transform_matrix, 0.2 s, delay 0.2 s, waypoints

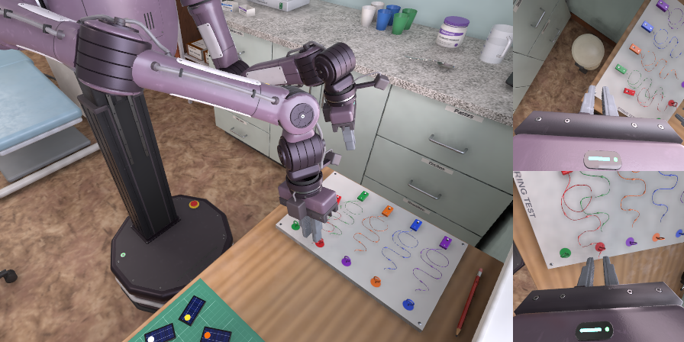R 631 41 41, 26 0 -97, 97 0 26, 15. L 567 276 116, 30 15 -94, 47 -88 0, 12. Camera 826 -336 611, -50 53 -69, 73 68 -1
right matrix: 0.000 0.966 0.257 0.631 1.000 0.000 -0.002 0.041 -0.002 0.257 -0.966 0.041; gripper: 0.015
left matrix: 0.831 0.469 0.298 0.567 0.443 -0.883 0.155 0.276 0.336 0.003 -0.942 0.116; gripper: 0.012

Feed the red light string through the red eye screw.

right matrix: 0.001 0.966 0.257 0.638 1.000 0.000 -0.003 0.034 -0.003 0.257 -0.966 0.021
left matrix: 0.831 0.470 0.299 0.567 0.443 -0.883 0.156 0.276 0.337 0.003 -0.941 0.116
